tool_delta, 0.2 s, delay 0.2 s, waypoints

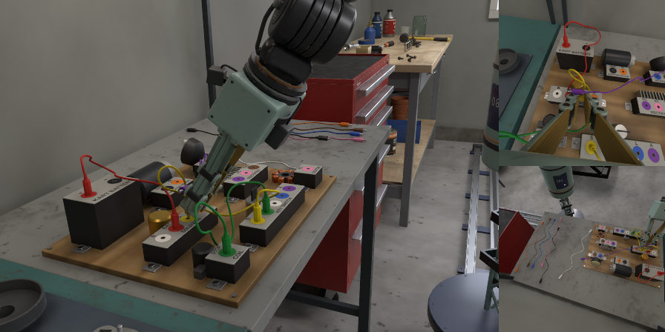R -100 311 699, -52 82 24, 43 1 90, 11. Base. Camera 397, -2 34 94, 100 5 0

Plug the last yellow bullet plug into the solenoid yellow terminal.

R495500508500500500489 B500500500
